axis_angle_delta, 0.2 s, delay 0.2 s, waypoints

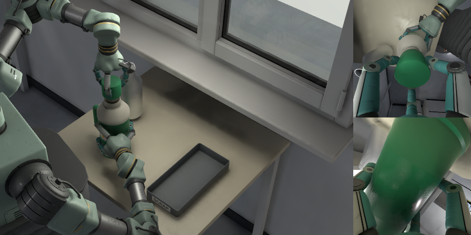R 445 175 95, 22 96 -17, -98 22 -1, 102, tips 0 -84 143, 29 36 147, -32 34 146. L 465 169 294, 0 0 -100, -65 -76 0, 56, tips 0 38 146, 32 -19 146, -28 -17 146. Base. Camera -228 -1083 1509, 44 57 -69, 80 -59 3

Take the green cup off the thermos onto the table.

right position: -0.2 0.0 -0.6; rotation: 0.18 0.90 -0.41 0.8; gripper: 8.6; thumb: -0.1 5.4 0.5; index: -0.2 -4.7 -0.7; middle: 1.5 -4.5 -1.2
left position: -6.6 6.2 0.0; rotation: -0.01 -0.01 -1.00 7.0; gripper: 4.2; thumb: 0.0 -3.8 -1.9; index: -4.6 2.7 -3.3; middle: 4.4 2.6 -3.4
base: 0.0 0.0 0.0
